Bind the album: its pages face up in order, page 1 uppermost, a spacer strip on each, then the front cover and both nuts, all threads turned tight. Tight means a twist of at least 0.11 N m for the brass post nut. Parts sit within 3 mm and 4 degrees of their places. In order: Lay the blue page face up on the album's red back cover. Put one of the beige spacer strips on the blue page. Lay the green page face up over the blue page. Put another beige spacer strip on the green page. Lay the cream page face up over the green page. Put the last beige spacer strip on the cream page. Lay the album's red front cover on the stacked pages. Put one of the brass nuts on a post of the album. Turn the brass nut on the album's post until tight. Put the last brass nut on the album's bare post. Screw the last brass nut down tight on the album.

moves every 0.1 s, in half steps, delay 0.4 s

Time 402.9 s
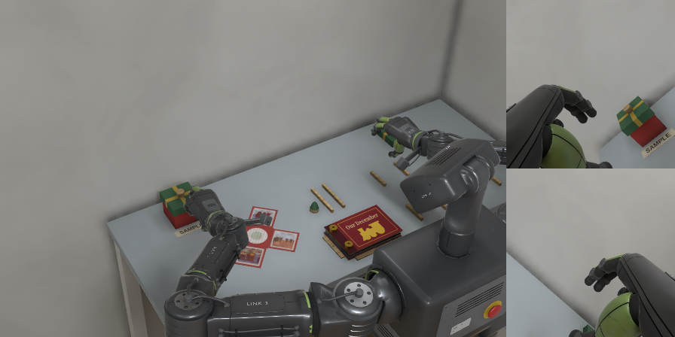C540 R594814653478582553448444564060t515510624i524584625m506584626r490540566l479540559e693784595 L470815580465582545532556423060t515491624i524416626m506415625r490460566l479461559e473775466

done
